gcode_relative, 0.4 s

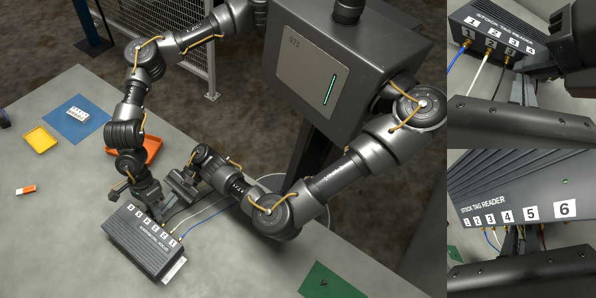R 612 -53 896, 6 46 -89, 26 -87 -43, 15. L 584 -58 898, 87 12 -48, 27 -93 26, 2. Base. Camera 668 384 1786, -34 -48 -81, -82 58 0

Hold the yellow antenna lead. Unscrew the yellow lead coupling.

T1 G91 G1 X-0.6 Y0.7 Z-0.4 A-6.0 B-1.7 C0.1 S0.0
T2 G91 G1 X0.4 Y-0.1 Z0.1 A-0.4 B0.5 C0.0 S0.3
